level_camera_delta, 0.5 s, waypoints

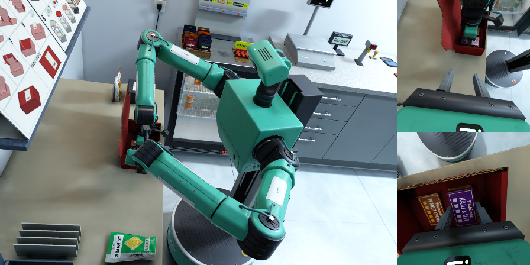R -53 1013 951, 0 100 -1, 3 -1 -100, 54. L -41 840 734, -14 82 56, 99 14 5, 47. Base. Camera 1052, 13 66 74, 98 -20 0

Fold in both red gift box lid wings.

R500494500500499500513 L500500500 B500500500
